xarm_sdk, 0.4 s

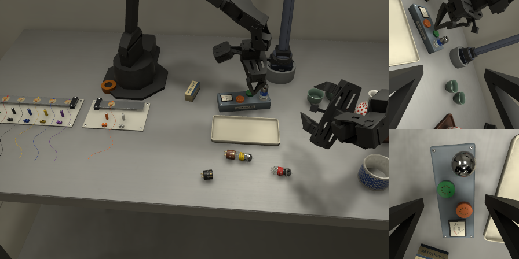R 155 -100 81, -6 -2 -100, 98 18 -6, 66. L 332 35 177, -86 -33 -39, -50 35 79, 66. Camera 1031 -169 786, -69 -8 -72, -10 100 -2
right.set_servo_cartesian([154.7, -100.3, 81.5, -176.7, 0.3, 100.1])
right.set_gripper_position(850)
left.set_servo_cartesian([332.5, 34.8, 177.5, 116.3, -27.9, -81.7])
left.set_gripper_position(850)

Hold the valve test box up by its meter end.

right.set_servo_cartesian([153.8, -99.8, 56.3, -176.8, 0.5, 100.4])
left.set_servo_cartesian([332.6, 34.6, 177.4, 116.4, -27.8, -81.8])
